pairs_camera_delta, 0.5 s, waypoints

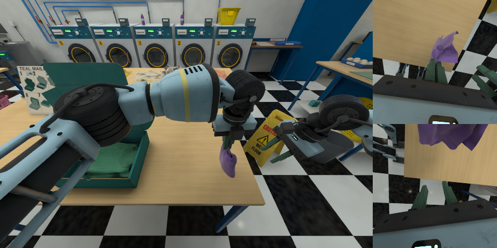R 294 105 435, -31 64 70, -32 -77 55, 37. L 140 73 428, 5 74 67, 100 -6 0, 3. Base. Head 0 42. Camera 513, 0 -74 -67

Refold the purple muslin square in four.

R: position x=+0 y=+2 z=-1 rotation rx=+0.0 ry=+0.3 rz=-0.4 | L: position x=+20 y=+23 z=+19 rotation rx=-0.1 ry=+2.6 rz=-3.6 grip=+2 | base forward=+0 left=+0 turn_left=+0.0
